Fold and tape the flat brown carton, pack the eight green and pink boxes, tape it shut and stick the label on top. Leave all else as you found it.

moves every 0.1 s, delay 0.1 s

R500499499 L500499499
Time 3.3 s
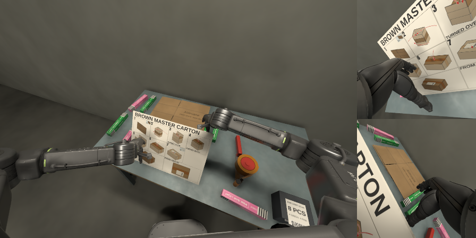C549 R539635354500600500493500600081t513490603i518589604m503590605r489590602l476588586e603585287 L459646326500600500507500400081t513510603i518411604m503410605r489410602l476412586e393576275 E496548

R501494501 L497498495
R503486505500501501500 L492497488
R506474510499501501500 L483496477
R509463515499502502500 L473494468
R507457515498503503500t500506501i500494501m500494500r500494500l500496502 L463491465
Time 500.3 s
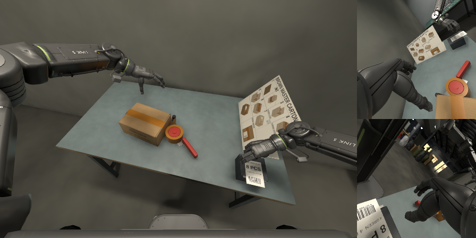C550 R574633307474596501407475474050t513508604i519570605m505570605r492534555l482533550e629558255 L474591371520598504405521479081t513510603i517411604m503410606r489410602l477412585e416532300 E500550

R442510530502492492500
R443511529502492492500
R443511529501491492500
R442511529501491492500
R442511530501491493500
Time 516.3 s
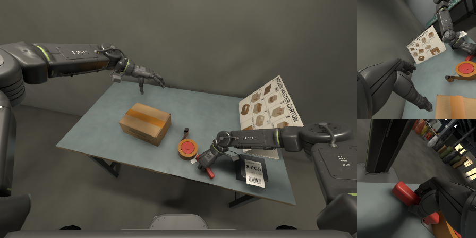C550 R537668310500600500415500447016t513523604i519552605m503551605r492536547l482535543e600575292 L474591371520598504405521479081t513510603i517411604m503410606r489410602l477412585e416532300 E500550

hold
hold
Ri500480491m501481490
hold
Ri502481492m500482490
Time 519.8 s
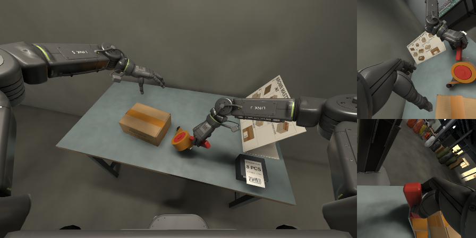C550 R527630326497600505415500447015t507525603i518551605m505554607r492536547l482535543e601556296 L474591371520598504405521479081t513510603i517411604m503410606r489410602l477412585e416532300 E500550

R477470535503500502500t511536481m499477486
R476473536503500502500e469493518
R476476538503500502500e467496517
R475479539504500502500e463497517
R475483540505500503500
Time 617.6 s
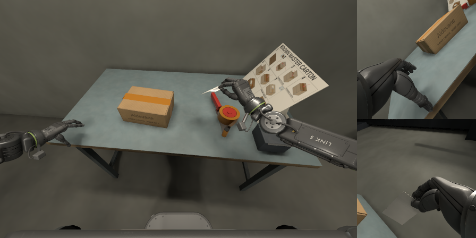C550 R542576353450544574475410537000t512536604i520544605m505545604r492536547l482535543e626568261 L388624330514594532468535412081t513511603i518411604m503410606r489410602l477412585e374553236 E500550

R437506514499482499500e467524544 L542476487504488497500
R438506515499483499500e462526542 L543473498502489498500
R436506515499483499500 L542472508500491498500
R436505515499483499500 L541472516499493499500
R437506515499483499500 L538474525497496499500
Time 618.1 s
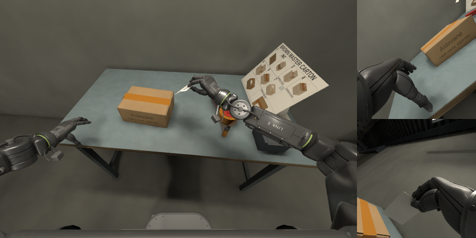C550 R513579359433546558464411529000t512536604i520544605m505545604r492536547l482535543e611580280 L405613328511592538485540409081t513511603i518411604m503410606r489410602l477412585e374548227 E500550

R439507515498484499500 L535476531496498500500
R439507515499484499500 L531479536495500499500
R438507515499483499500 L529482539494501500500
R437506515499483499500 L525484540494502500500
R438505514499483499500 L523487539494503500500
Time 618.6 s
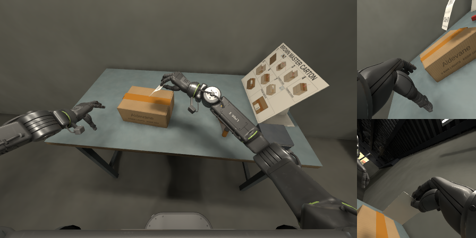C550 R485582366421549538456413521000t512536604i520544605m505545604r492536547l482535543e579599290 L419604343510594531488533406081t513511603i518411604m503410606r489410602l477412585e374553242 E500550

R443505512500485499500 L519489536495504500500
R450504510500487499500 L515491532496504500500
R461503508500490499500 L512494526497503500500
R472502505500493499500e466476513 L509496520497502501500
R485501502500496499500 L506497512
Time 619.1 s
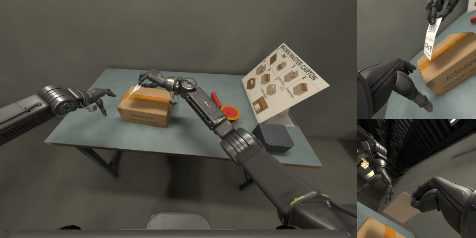C550 R462584370416550520452413512000t512536604i520544605m505545604r492536547l482535543e552592299 L426601357512597523483525405081t513511603i518411604m503410606r489410602l477412585e379560259 E500550

Rt502507498i498494497m499496498 L503498505
R500499499
L501499499501500500500
R501499499
hold
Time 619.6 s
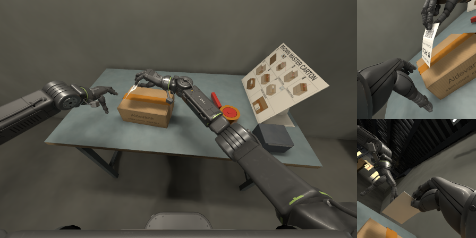C550 R459584371415550518451414510000t512535604i519544605m505545605r492536547l482535543e548588301 L427601360511597522482524405081t513511603i518411604m503410606r489410602l477412585e380561262 E500550

R501501499
R502508498 L502499498
R504516497e501502499 L503499498
R504522497e501502499 Le501504501
R504524498e500501500
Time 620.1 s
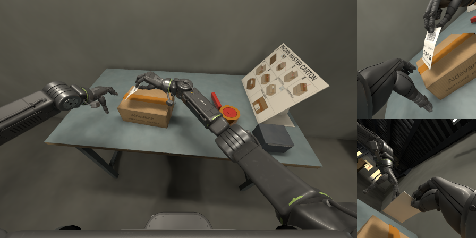C550 R460588371416550518451414510000t512535604i519544605m505545605r492536547l482535543e548589300 L428601359511597523482524405081t513511603i518411604m503410606r489410602l477412585e380561262 E500550

R508523497e503503499
R513521496e508505498
R517521495e511507497
R519522495
R517523495
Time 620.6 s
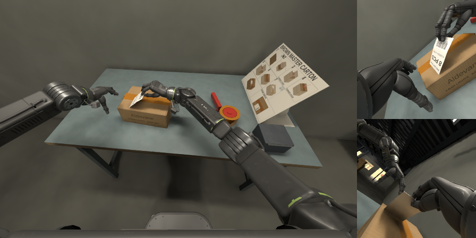C550 R464599370416550518451414510000t512535604i519544605m505545605r492536547l482535543e551591299 L428601359511597523482524405081t513511603i518411604m503410606r489410602l477412585e380562262 E500550

R515523496 L502499499
R512521496 L510502499
R509518497 L521507499
R506513497 L536514500
R504509498 L547519500
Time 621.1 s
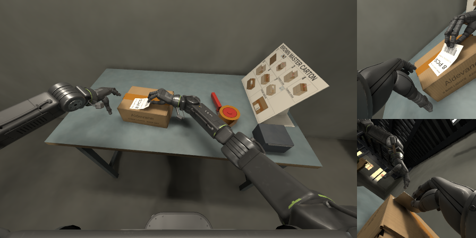C550 R469608369415550518451414510000t512535604i519544605m505545605r492536547l482535543e553595297 L432603360511597522482524405081t513511603i518411604m503410606r489410602l477412585e381563264 E500550

Rt501507497 L547520500
L540519500
L526518499
L514519499
L505520499
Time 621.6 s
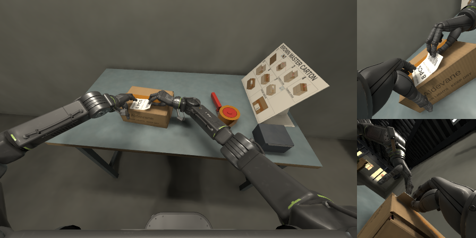C550 R470610368415550518451414510000t512535604i519544605m505545604r492536547l482535543e553596296 L448612360511597522482524405081t513511603i518411604m503410606r489410602l477412585e387571272 E500550

L502518499
L501512499
hold
hold
Lm501504501
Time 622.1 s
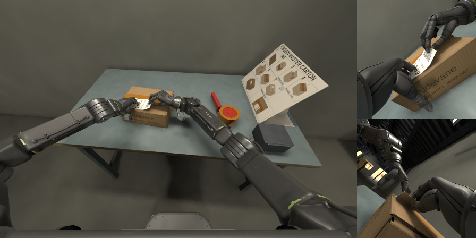C550 R470610369416550518451414510000t512535604i519544605m505545604r492536547l482535543e552596297 L449617360511596524482526405081t513511603i518411604m503408604r489410602l477412585e388574272 E500550

R501500500
Rt500506498i499496498m500497499 Lm501504501
Rt500502500i500499500m500499500 Lm501505502
Rt500499500i500501500m500501500
Rt500498500i500501500m500501500 Lm500506502
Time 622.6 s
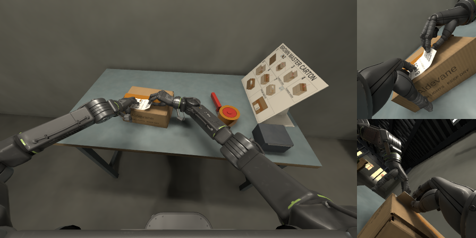C550 R470610369416550518451414510000t512535604i520545605m505545605r492536547l482535543e552595297 L449617361511596524482526405081t513511603i518411604m503408604r489410602l477412585e388575272 E500550

Rt500498500i500502500m500502500
Rt500497500i500503500m500503500 Lm500507502
Rt500493500i500506500m500506500r500499501l500499501
Rt500489500i500508500m500508500
Rt500489500i500507500r500498505l500499503 Lm501508503
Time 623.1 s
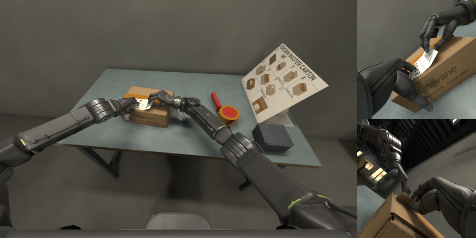C550 R470610369416550518451414510008t512529604i519550605m505550605r492536547l482534543e552595297 L449617361511596525482526405081t513511603i518411604m503408604r489410602l477412585e388575272 E500550

Rt500491500r500499504
Rt500494500l501499505
Rr500500502 Lm500508502
Rm501501500l500499503 Lm500509502
Rt501496501r500500502
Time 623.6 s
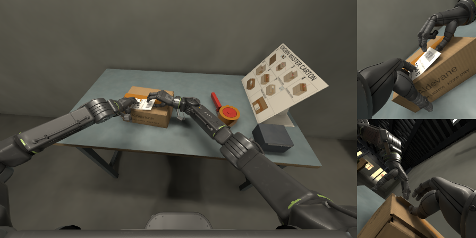C550 R469610369415550518451414510020t512522603i520555605m505555605r492534552l482533548e552595297 L449616361512596525482527405081t513511603i518411604m504409605r489410602l477412585e388575272 E500550

Rl500500501
Rt501496502r500500502 Lm500509502
R502500499 Lm500510502
R507500498
R512500497t500496501
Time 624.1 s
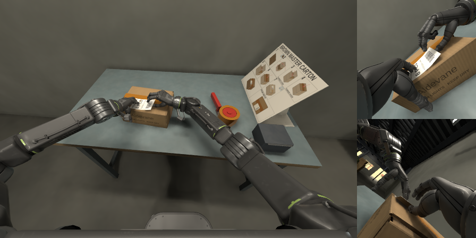C550 R470610369416550518451414510021t513522605i520555605m506556605r492534555l482533550e552595297 L449616361511596525482527405081t513511603i518411604m503409605r489410602l477412585e388575272 E500550

R517498496 Lm501510502
R520496495 Lm501511502
R525490494
R530484493t500498500
R538477492t500502499
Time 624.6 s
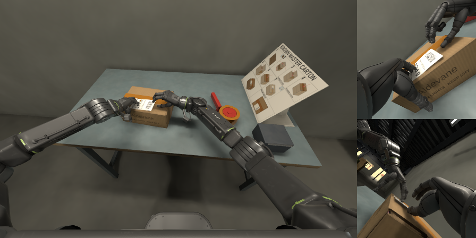C550 R478608367416551518450414511024t513519605i520555605m506556605r492534555l482533550e560598295 L449616361512596525482527405081t513511603i518411604m503409605r489410602l477412585e388575272 E500550

R542473490t500504499
R538476491 Lm500511501
R529481493
R516489496 Lm501512501
R507494498 Lm501512502
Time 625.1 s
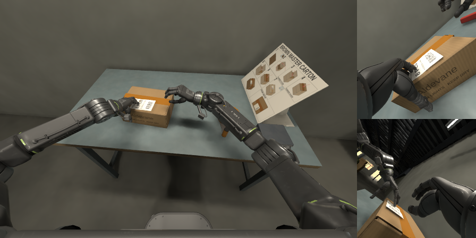C550 R493598364416551518450414511020t513522604i520555605m506556605r492534555l482533550e577597292 L448616361511596525482526405081t513511603i518411604m503409605r489410602l477412585e388575272 E500550

hold
hold
hold
L504498498
L508493498497499500500m501513502
L519493499498496500500m501512502
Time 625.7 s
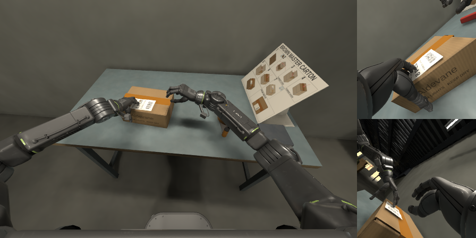C550 R494598363416550518451414510020t513522604i520555605m506556605r492534555l482533550e579597291 L449616360511596524482526405081t513511603i518411604m503412605r489410602l477412585e388574272 E500550

L527497499498494500500
L525505499m500502501e514509515
L515511498m500498500
L506512498m501497500
L502511499m502497501
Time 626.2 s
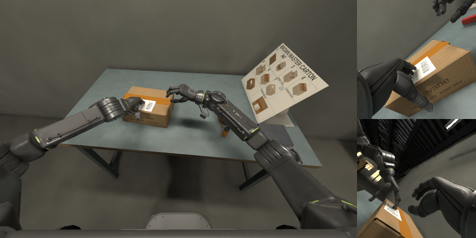C550 R494597364416550518451414510020t513522604i520555605m506556605r492534555l482533550e579597292 L457615361510596524488526404081t513511603i518411604m502417606r489410602l477412585e392577277 E500550

Lm502498501
R501501501 L501507501m502498501
L501501501
L503495500m502500502
L512493498
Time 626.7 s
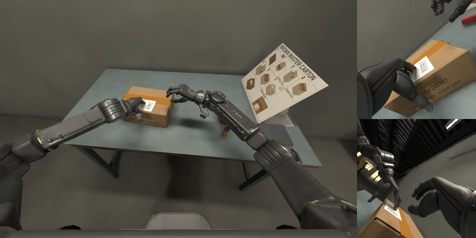C550 R494598364416550518451414510020t513522604i520555605m506556605r492534555l482533550e579597292 L457616361510596524488526404081t513511603i518411604m504410605r489410602l477412585e393577277 E500550

L523494496
L528497494500500500500m499500499
L527501494
L518507496
L509511498
